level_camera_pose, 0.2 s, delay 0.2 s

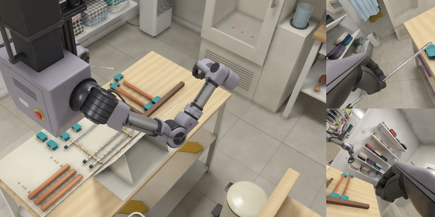R 209 1088 1249, -26 86 43, -45 -50 74, 0, tips 15 41 123, 21 51 125, 5 49 125, -12 41 60, -27 39 55. L -374 1351 1599, 1 100 -6, -24 -6 -97, 2, tips 15 -38 124, 21 -55 125, 5 -55 126, -12 -43 56, -28 -40 50. Base. Camera 2231, 4 73 69, 100 -5 0
R552772562474586543455450574000t500500500i500500500m500500500r500500500l500500500 L406838650501600494476494403002t500500500i500500500m500500500r500500500l500500500 B500500500

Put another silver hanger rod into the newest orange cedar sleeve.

Rt501503499i500498499m500499500 L410838664499600499450498414000t502480493i499511495m500510495l500501500
